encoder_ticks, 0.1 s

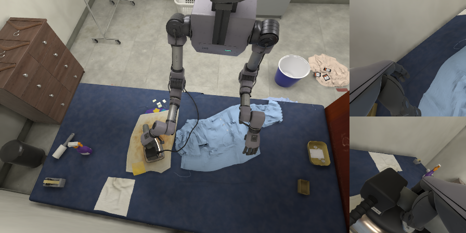R joints 19 -2 65 -36 -67 69, 550 -340 179, 0 0 -100, 51 -86 0, 7, tips 15 30 122, 21 57 126, 5 46 121, -11 49 122, -31 61 110. L joints -5 -1 110 -3 -67 3, 447 272 230, 0 0 -100, -100 -6 0, 75, tips 15 -2 124, 25 -92 125, 5 -92 125, -15 -91 122, -37 -91 108. Torso joints 680. Base. Camera 856 11 1418, -40 -17 -90, -22 97 -8
2260,2028,2785,1635,1283,2838,7,15,30,122,21,57,126,5,46,121,-11,49,122,-31,61,110,1989,2033,3295,2010,1280,2087,75,15,-2,124,25,-92,125,5,-92,125,-15,-91,122,-37,-91,108,680,0,0,2048

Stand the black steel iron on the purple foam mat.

2274,2035,2730,1629,1317,2864,0,19,63,109,19,34,116,5,45,120,-11,44,119,-30,57,109,1993,2031,3289,2009,1282,2087,76,15,-2,124,25,-92,125,5,-93,126,-15,-92,122,-38,-91,108,681,0,0,2048
